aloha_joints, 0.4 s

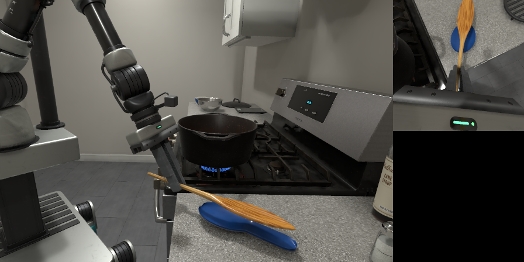R joints -53 26 -21 126 53 6 154, 445 274 56, 40 20 -90, 21 -97 -12, 10. Torso joints 252. Camera 833 -67 348, -67 69 -28, 71 70 3
[-0.925, 0.448, -0.361, 2.201, 0.926, 0.099, 2.681, 0.08, 0.252]

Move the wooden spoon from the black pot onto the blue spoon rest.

[-0.877, 0.502, -0.295, 2.186, 0.945, 0.061, 2.655, 0.00, 0.252]
